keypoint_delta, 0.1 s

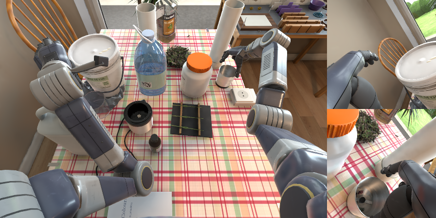R 325 542 587, 0 100 0, -41 0 91, 96, tips 15 -12 123, 24 104 125, 6 107 125, -10 40 66, -21 39 59. L -300 349 385, -25 83 49, 49 55 -68, 96, tips 15 23 117, 21 -117 118, 4 -117 119, -12 -118 115, -28 -114 95. Base. Head 0 57. Camera 657, 0 84 54, 100 0 0

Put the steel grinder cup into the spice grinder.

R499512500t499500500i500502499m500500499r500500501l500500500 L500500500t500500500i500500500m500500500r500500500l500500500 E499500
